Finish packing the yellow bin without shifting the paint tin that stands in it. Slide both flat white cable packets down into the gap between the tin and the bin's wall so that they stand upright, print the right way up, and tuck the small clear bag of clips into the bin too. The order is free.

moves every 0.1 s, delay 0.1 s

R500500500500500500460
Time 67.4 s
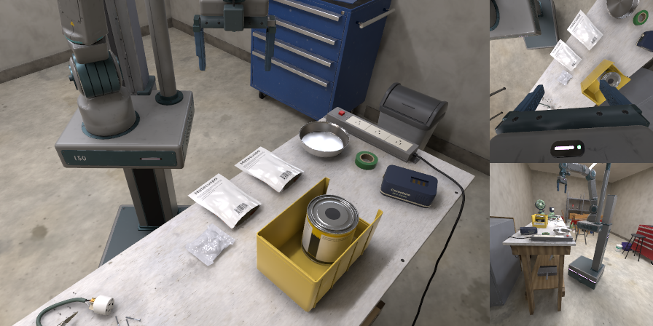C542 R495581406501600500600499499110e418526449

R498501499500500498460
R494502497500499496460
R488506496502498491464
R483511495503497486500
R481516495503497482500
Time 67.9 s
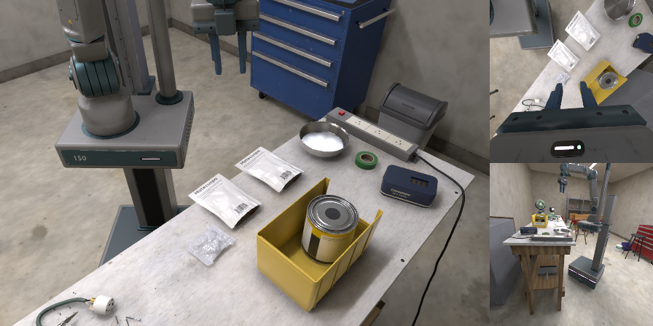C542 R492583405509600501600491501034e415525452

R481519497503497480500
R483523499503497480500
R485526499503497481500
R486528500503496481500
R486529501503496481500
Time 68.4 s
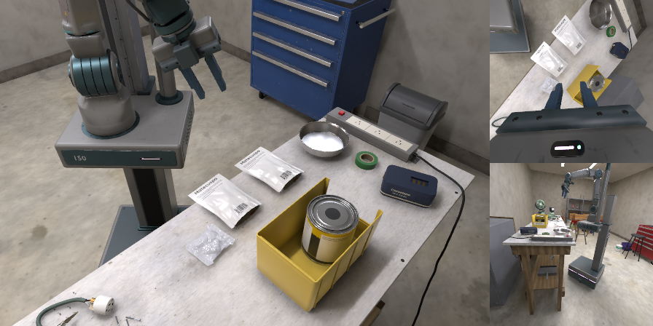C542 R484594404541591507591459505034e407523466

R486531503503496480500
R487533504503497480500
R488536505503497481500
R489538505503496481500
R490539506502496481500
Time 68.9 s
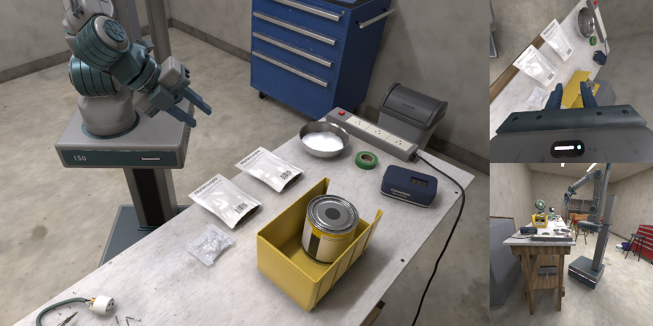C542 R477611405568572514572431508034e405522466

R490540507502496480500
R490542508503497480500
R490544509503496480500
R491546508503496481500
R491547509502496481500
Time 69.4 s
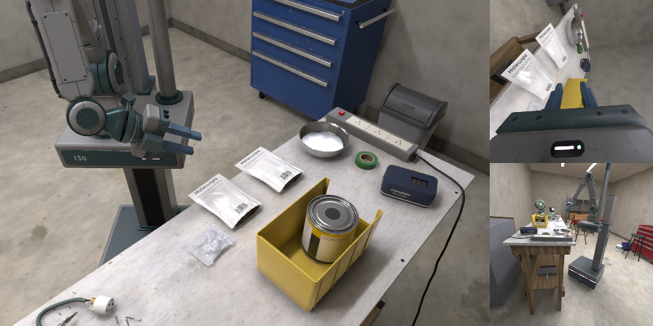C542 R472632409587544522544410508034e405527439

R491548510502497481500
R492549511502497481500
R493550511503497482500
R493550511503496483500
R493549512502496484500
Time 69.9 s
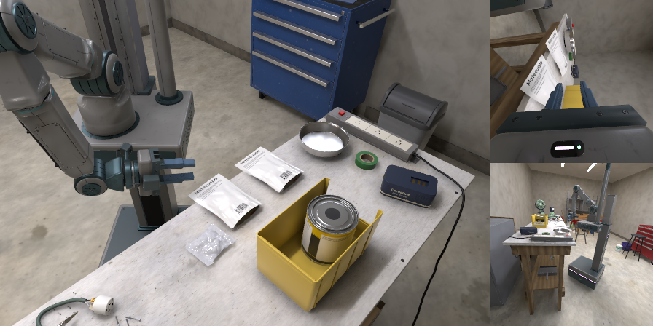C542 R468657414595513529513401505034e400558395

R493548511502497484500
R494540509502498487500
R496528506501499491500
R498515504500499496500
R500506502e504509498
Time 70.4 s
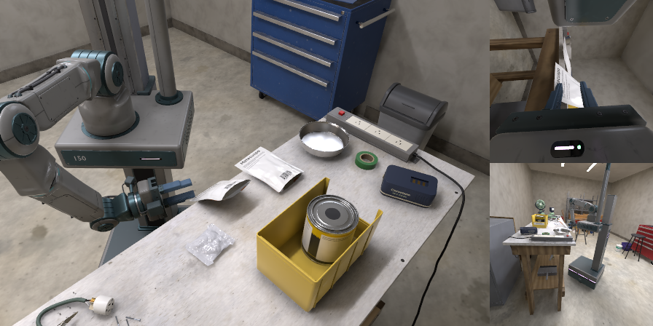C542 R465676418594491533490401503034e393597376

hold
hold
R500500500500500500500
hold
hold
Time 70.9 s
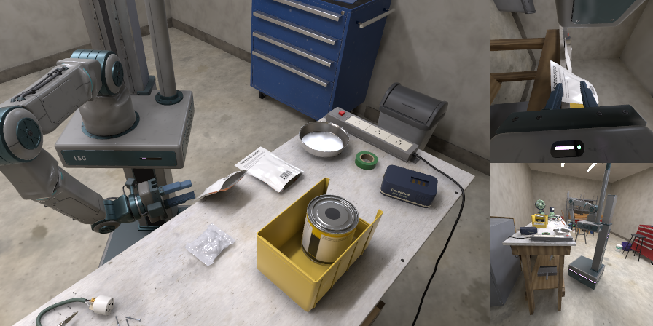C542 R465677419594491533489401502034e394599376

hold
hold
hold
hold
hold
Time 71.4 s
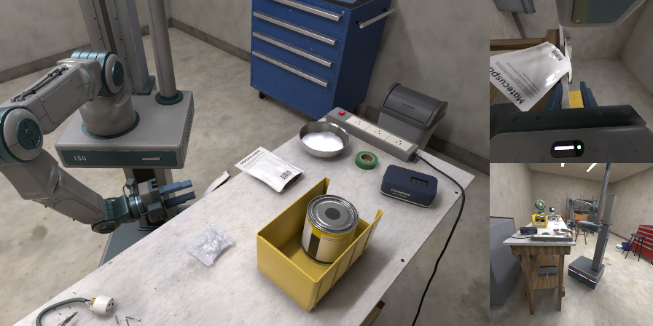C542 R465677419594491533489401502034e394599376

hold
hold
hold
hold
hold
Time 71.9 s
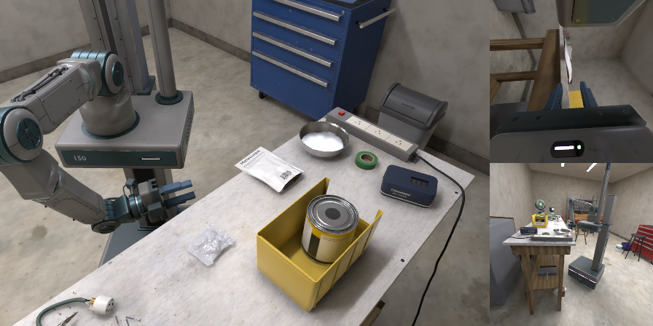C542 R465677419594491533489401502034e394599376

hold
hold
hold
hold
Re494500500
Re474507502
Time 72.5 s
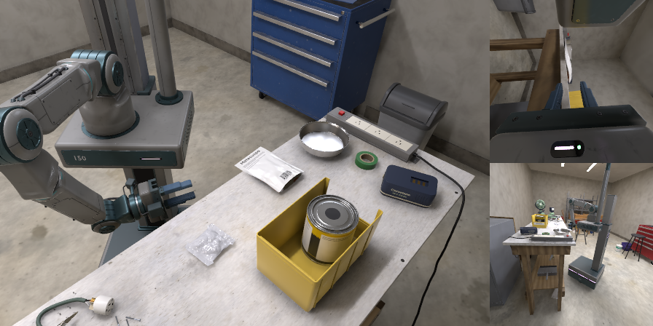C542 R465677419594491533489401502034e394599376

Re456511504
Re447515507
R500499500e448518510
R500499500e449521513
Re452522515
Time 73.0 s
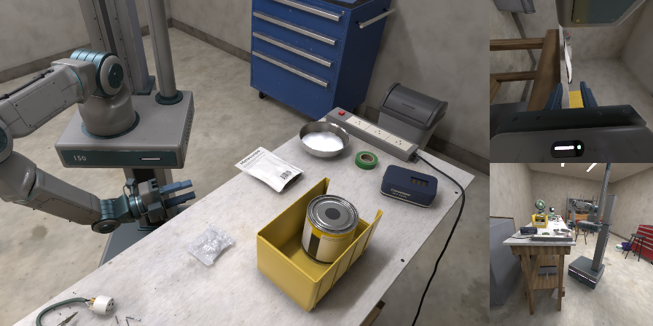C542 R465677419594491533489401502034e375605378

Re455524517
Re458527519
Re460527520
R500500499e464529522
Re468528522
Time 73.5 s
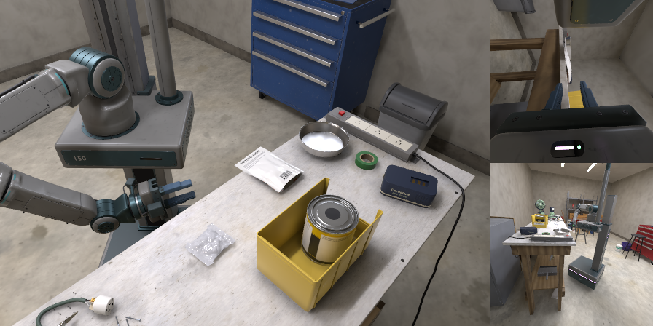C542 R465677419594491533490401502034e352617387

Re471527522
R499500500e476527522
Re477528524
R500499500e481528523
Re483527522
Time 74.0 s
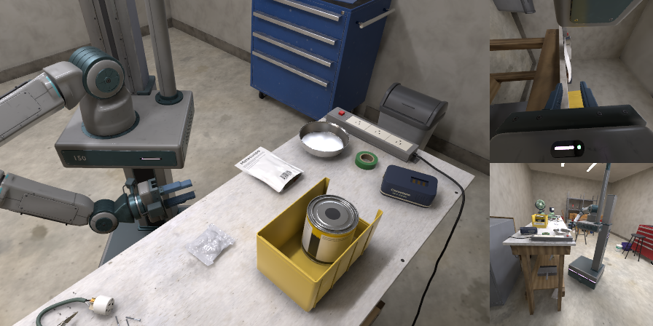C542 R465677419594491533490401502034e339631399

Re486525521
Re488526522
Re489527523
Re491526523
Re493525522
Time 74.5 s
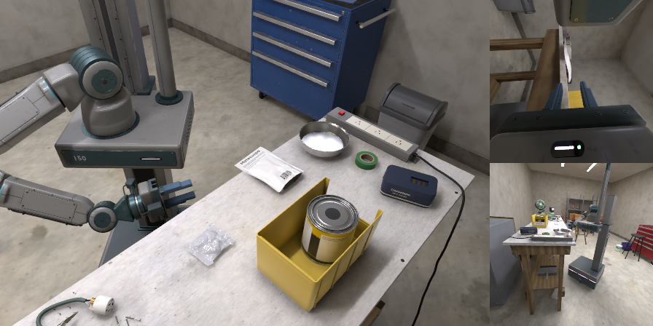C542 R465677419594491533490401502034e332644410

R500499500499500500500e495524521
R505492501497500501500e498512510
R512482502495501502500e502495494
R522470504491501505500e509477475
R530462505488501507500
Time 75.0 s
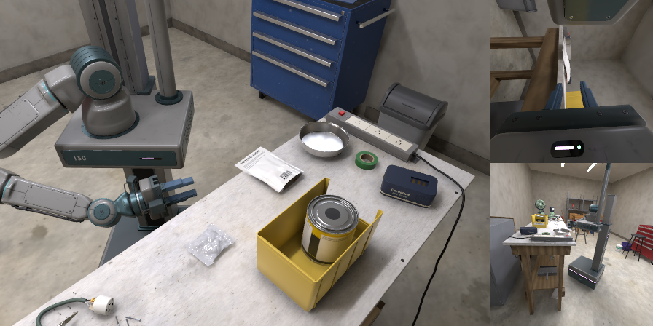C542 R467674419594493533491401505034e330652416

R536458505486502509500
R539460503484502510500
R540464503483502510500
R541469503482502510500
R539475503482503510500
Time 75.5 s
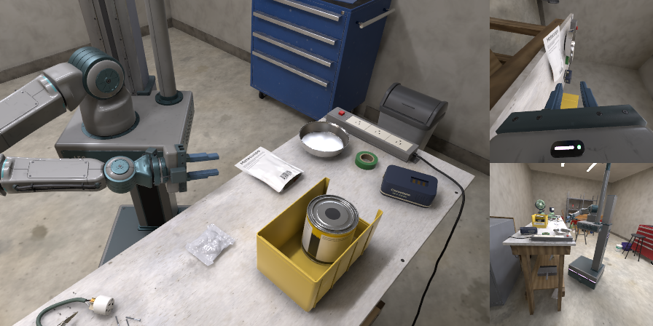C542 R485655420594516530507405530034e344626393

R536480503482503510500
R532485505482503510500
R528488507482502510500
R524491509482502510500
R521494509482502511500
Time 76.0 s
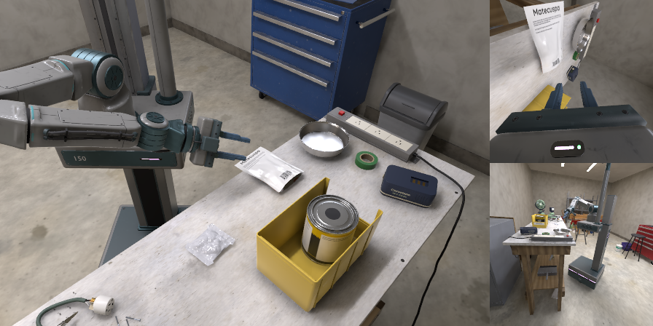C542 R503645423590540517524421557034e374586383

R517497511482503511500
R514499512482503511500
R510501513482502511500
R508502513482502511500
R505504514481502511500
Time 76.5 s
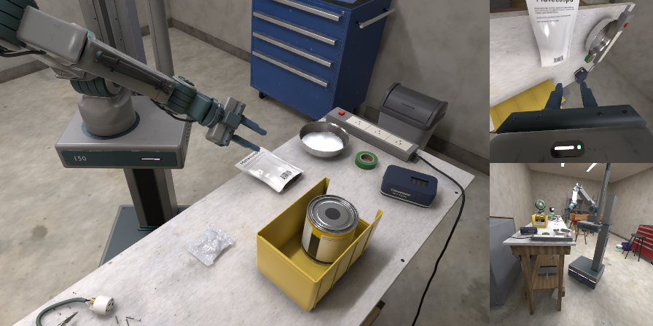C542 R511643428581559498539448576034e403551401

R503505516481502511500
R501506516482502511500
R500506516482502510500e537482551
R498508516482503510500e535491541
R496509517481503511500e534498532
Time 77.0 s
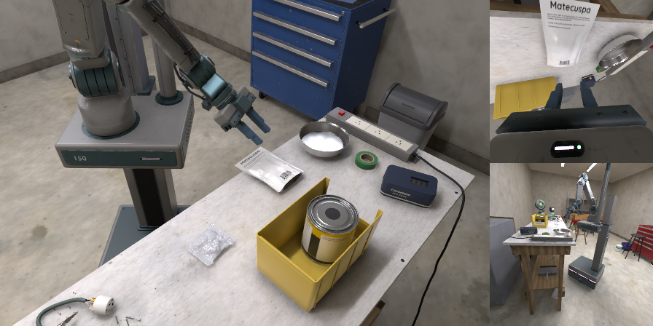C542 R513645436569568475548482586034e425534430

R494510518482502512500e534503524
R493510518482502511500
R493510517482502511500
R493511518481502511500
R492512518481502511500
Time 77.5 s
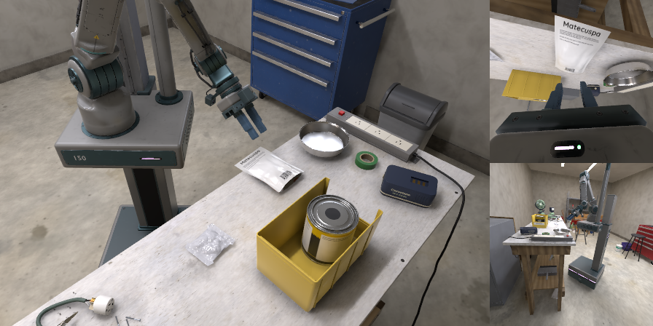C542 R510650444555568451552518583034e442536442

R492513516482503511500
R492513515482503511500
R492512515482502510500
R492513515482502510500
R493514513482502510500
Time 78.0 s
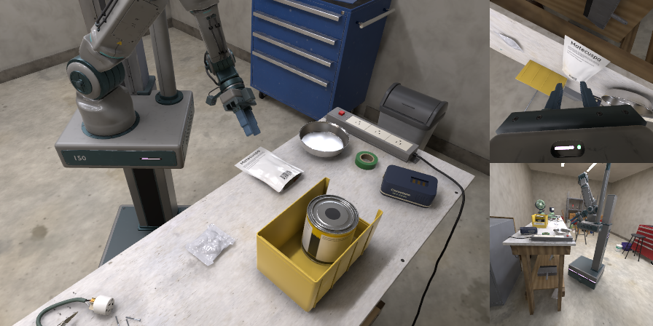C542 R507656453540558429548553570034e464548452

R493515512482502511500
R493514512482502511500e533538526
R494514511482502510500
R495515510481502510500e525537534
R496516508481502511500e518532544
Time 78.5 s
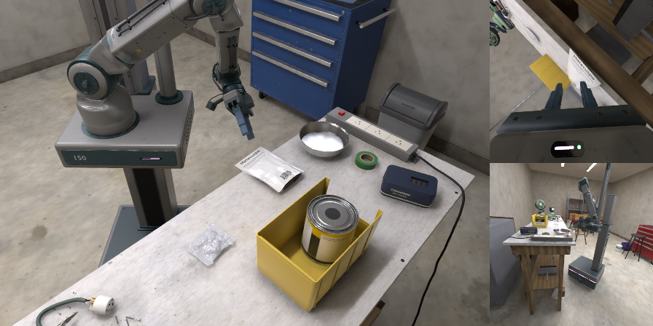C542 R503663459528539412538579548034e481565465

R497516506482502511500e512530549
R499516504482502510500e508529551
R500517503482502510500e505531551
R501516503482502510500e503534547
R500515503483502510500e501535541
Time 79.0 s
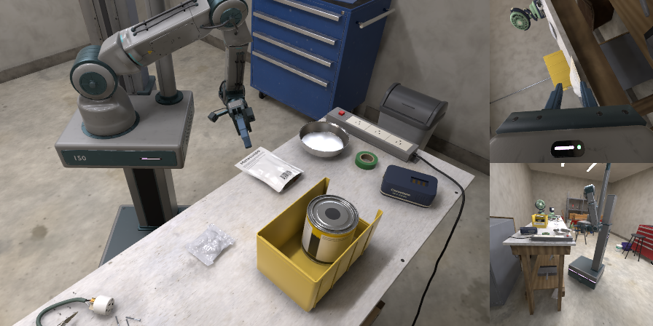C542 R502671462519514403522596518034e488581488

R500512502487502508500e501529527
R500509502492501505500
R500505501496501502500
R500502500498500501500
hold
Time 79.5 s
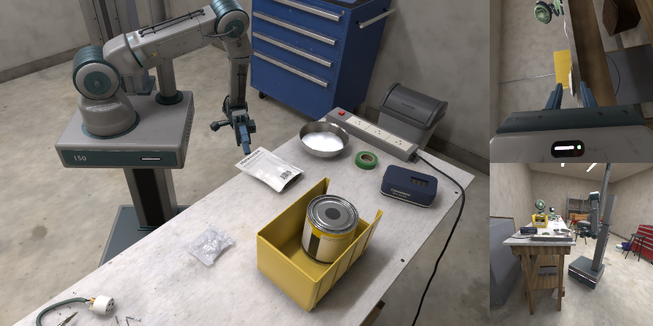C542 R503677463516496401511599498034e488594501

hold
R501499493501500500492
R503498485
R505498474500500500500e499493498
R506498470e498493500
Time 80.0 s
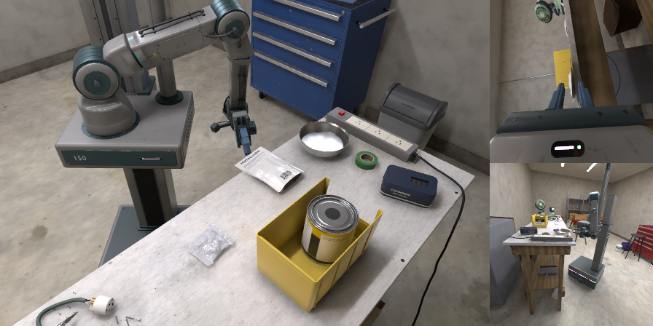C542 R503676460516496401511599498026e489593499

R505497474
R504498480
R502499487
R501500494
R500500498
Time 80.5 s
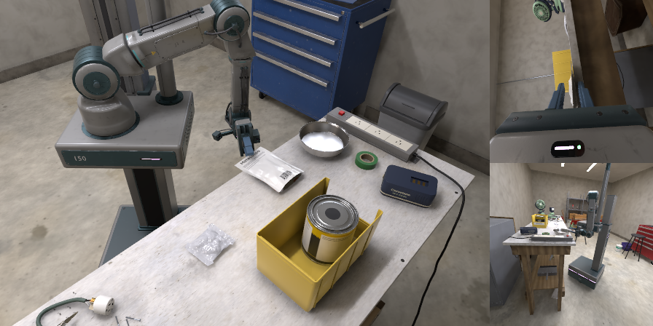C542 R505676449516496401511599497026e489591497

R500500499
R500500499500500500474
hold
hold
hold
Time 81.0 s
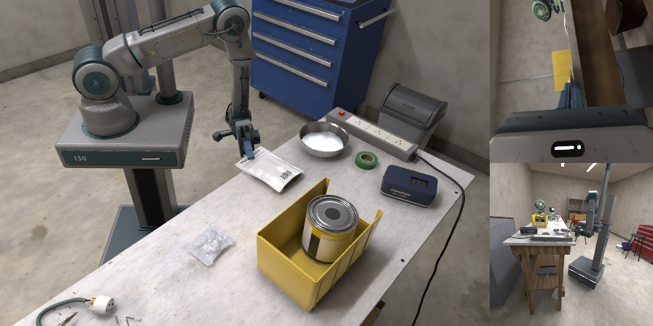C542 R506676448516496401511599498002e489591496

hold
hold
R500488499500499501500
R500476496500497503500
R500464488499494508500
R501459480498490513500
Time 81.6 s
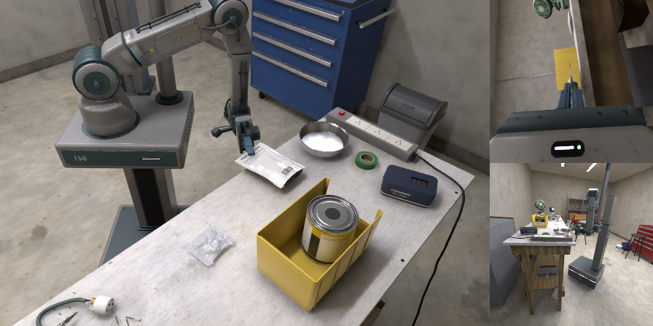C542 R506670447519497402507600498003e488586495

R502456475498489516500
R502455475498488516500
R502456474498488516500
R503457473498488517500
R504459471498488517500
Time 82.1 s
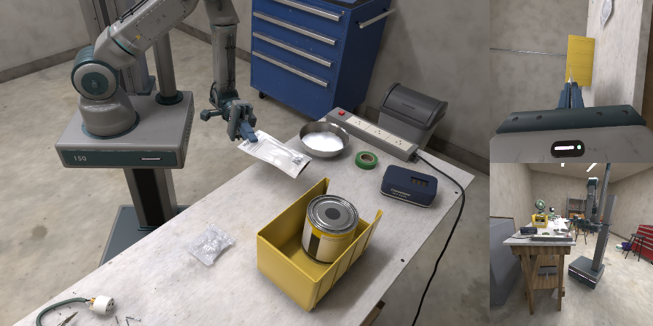C542 R507648435539502408480598494003e477562486

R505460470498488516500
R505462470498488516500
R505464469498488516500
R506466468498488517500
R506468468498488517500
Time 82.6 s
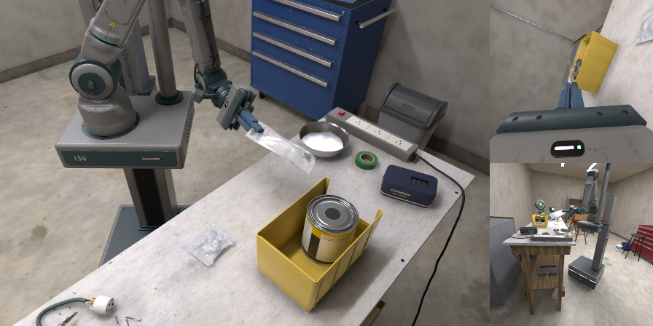C542 R509629419555514418455588485003e455539473

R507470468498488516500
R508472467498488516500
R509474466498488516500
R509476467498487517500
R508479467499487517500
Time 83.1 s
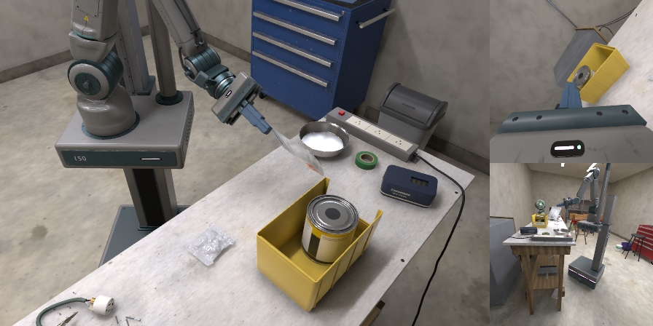C542 R513615403564529429436571471000e430527464

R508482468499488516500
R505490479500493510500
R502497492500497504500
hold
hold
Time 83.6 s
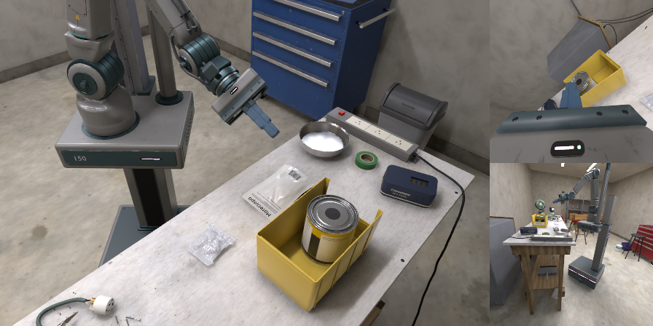C542 R515609392567541438428558460000e422525462

hold
R501505502503500502540
R502511505507499504540
R504518509512499507540
R505523511515499509540
R506527513517500511540e517504506
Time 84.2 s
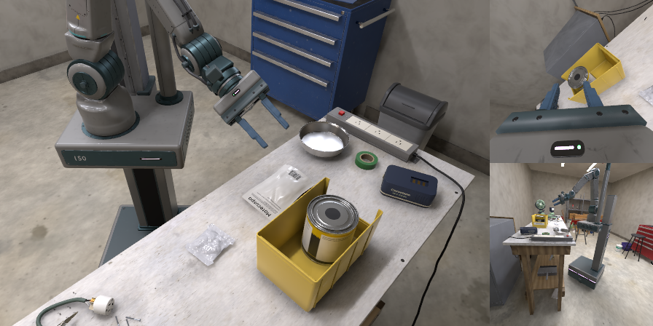C542 R516613394565549442426557465047e423525462

R506528513517501512534e526506514
R507527514517503512500
R506526514516505511500
R505526514515506511500e534513518
R504527513515507511500e532515512
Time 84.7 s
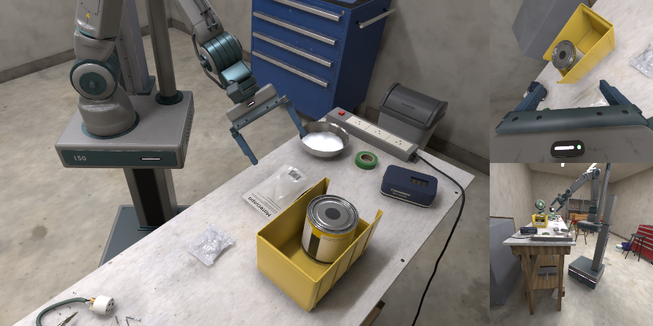C542 R520627401552575459415550483110e436529469

R503527511515509511500
R504526512515510510500
R505525514514511509500
R504525513513512508500
R505524512513513508500
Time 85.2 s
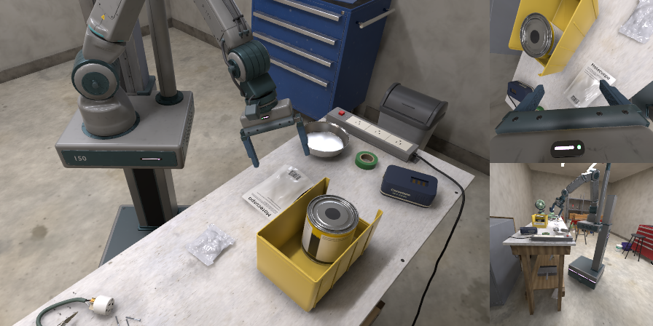C542 R522640407532591474407535508110e452537474

R505523512513514507500
R505523512513515506500e526521501
R504522512512515505500
R505521512512515505500
R505520512512516504500
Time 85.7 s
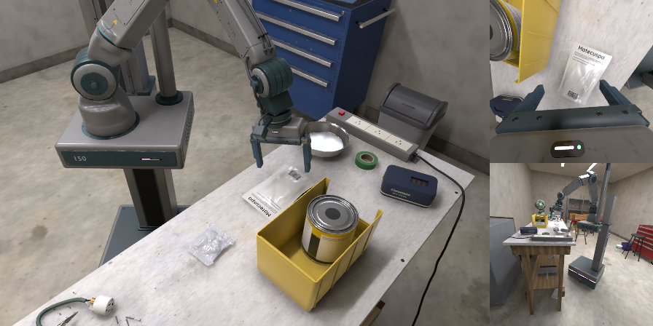C542 R525652413517598489409519537110e465547475

R505520511512517503500
R506519511511516502500
R506517510510516501500
R505515510510515500500e511511495
R504511507508512500500
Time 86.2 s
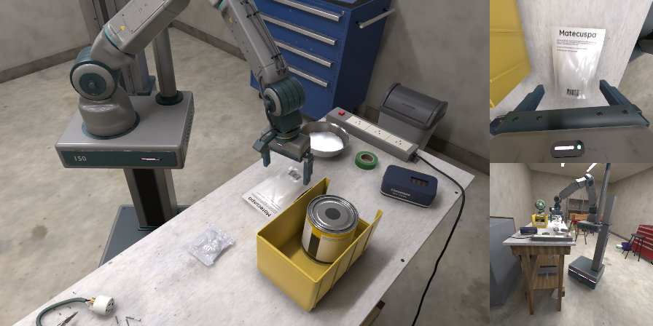C542 R528661419511599505423505563110e473555471

R503507504505507500500
R501504502502503500500
hold
hold
hold
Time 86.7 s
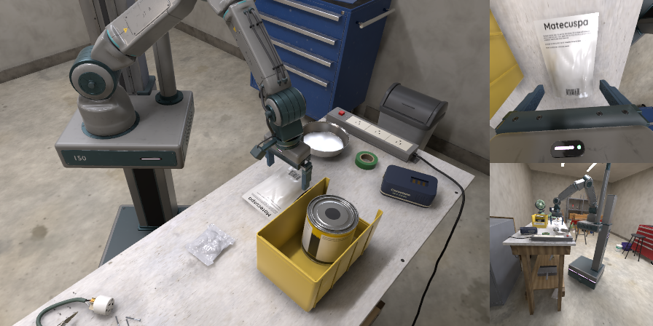C542 R529665421512599512431500572110e476558470

hold
R500505500
R500511501
R500516501
R500516501
R500515500
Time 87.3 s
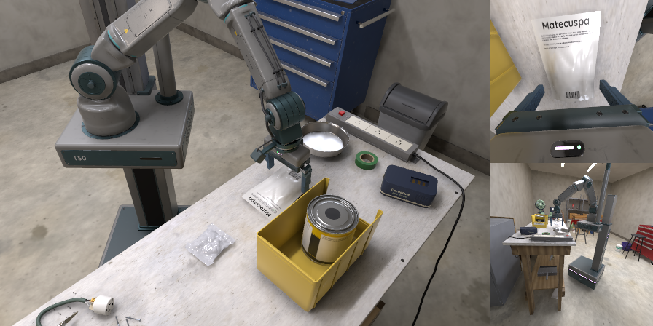C542 R529669421512599512431500572110e477559469

R500513500500500499500
R500511500
R499509500
R500507500
R500504500
